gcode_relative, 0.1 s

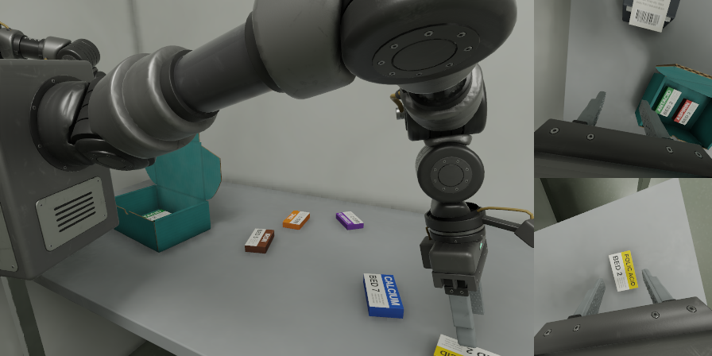R 118 -720 74, -9 -22 -97, -93 36 1, 65. L 531 151 174, 12 -3 -99, -28 -96 -1, 60. Base. Camera -331 -572 403, 92 26 -29, 26 -96 -4

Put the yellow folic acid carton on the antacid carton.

T1 G91 G1 X-0.6 Y-0.3 Z-9.0 A0.0 B-0.2 C0.3 S65.3
